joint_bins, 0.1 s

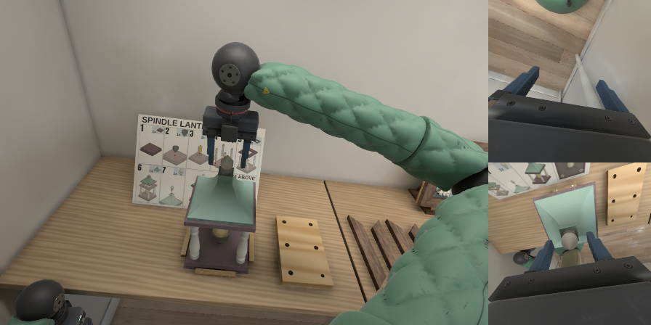R joints 97 61 -79 128 -77 102 -102, 576 -262 1181, 0 0 -100, -16 -99 0, 63. L joints -15 0 -12 130 -4 -115 10, 429 150 677, 0 0 -100, 0 100 0, 110. Torso joints 693. Camera 108 -199 1528, 79 -17 -59, -13 -98 12

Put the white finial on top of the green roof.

134 127 129 126 134 131 129 147 128 128 128 128 128 128 128 255 128
